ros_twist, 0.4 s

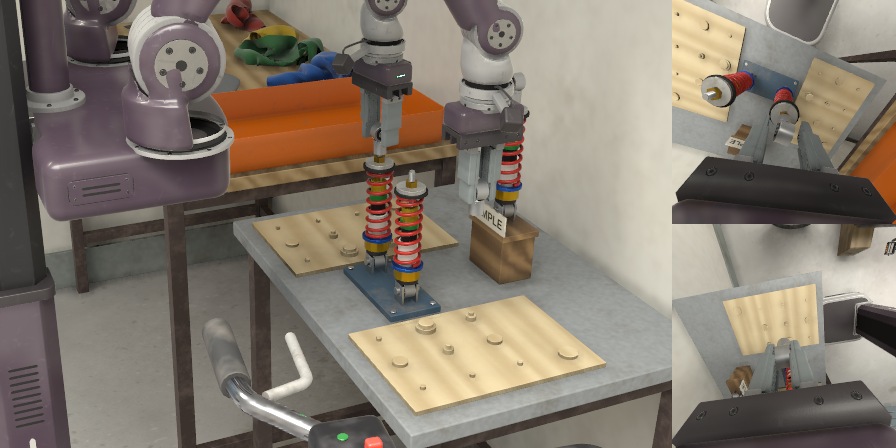R 447 -256 277, -1 1 -100, -100 -1 1, 20. L 454 52 251, 0 0 -100, -18 98 0, 41. Base. Camera -260 -1369 840, 37 82 -43, 91 -40 1

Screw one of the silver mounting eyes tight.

right_twist: {linear: {x: 0.000, y: 0.000, z: 0.000}, angular: {x: 0.00, y: 0.00, z: 0.00}}
right_gripper: {position: 0.000}
left_twist: {linear: {x: 0.001, y: 0.001, z: 0.000}, angular: {x: 0.01, y: 0.01, z: 2.08}}
left_gripper: {position: 0.041}
cmd_vel: {linear: {x: 0.000, y: 0.000}, angular: {z: 0.000}}
